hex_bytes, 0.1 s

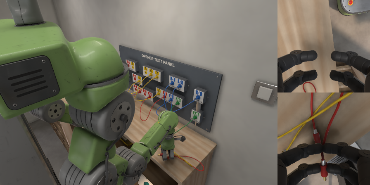R 107 764 602, 0 100 0, 2 0 -100, 0, tips 18 -8 130, 18 6 130, -18 11 129, -18 -12 129. L -181 707 913, 0 100 0, -86 1 -51, 20, tips 18 18 131, 18 -18 130, -18 -18 130, -18 18 131. Base. Camera 805, -3 51 86, 100 6 0

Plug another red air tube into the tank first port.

7407507A37FC80588DFFF800800800800800800800800800800800800800800800800800800D64800800800800800800800800800800800800800800800
